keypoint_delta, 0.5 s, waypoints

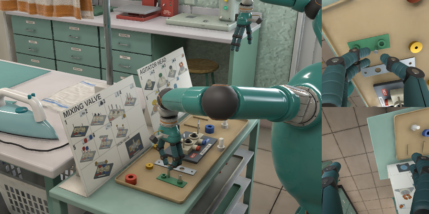R 371 474 1801, 0 100 0, -61 0 -80, 126, tips 0 -75 146, 12 74 147, -12 74 147. L 32 731 1198, 2 100 -3, -67 3 74, 18, tips 0 18 145, 12 -17 147, -12 -17 147. Base. Camera 798, 0 40 92, 100 0 0

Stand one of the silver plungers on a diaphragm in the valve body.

R500500500 L502525504498500503504500497t500500500i500500500m500500500 B500500500
